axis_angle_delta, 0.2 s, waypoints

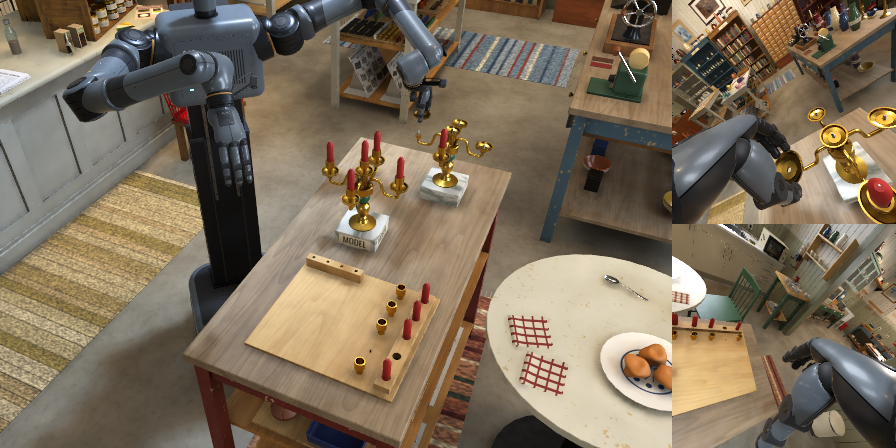R 607 -25 424, 0 0 -100, 100 0 0, 96, tips 17 -13 122, 29 106 123, 6 107 125, -18 107 121. L 320 579 311, 1 6 -100, 82 -57 -3, 45, tips 17 -15 123, 26 -76 125, 6 -77 124, -13 -42 57. Base. Camera 1796 -167 1205, -74 24 -63, 30 95 0

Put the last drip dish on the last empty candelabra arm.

right position: 0.0 0.0 0.0; rotation: -0.57 -0.82 -0.10 0.1; thumb: 0.0 0.0 0.0
left position: -2.5 0.9 -2.5; rotation: 0.03 -0.01 1.00 14.5; gripper: 3.1; thumb: 0.1 -1.3 -0.2; index: 0.0 0.5 -0.1; middle: 0.0 0.7 -0.1; ring: 0.0 0.0 0.0
base: 0.0 0.0 0.0
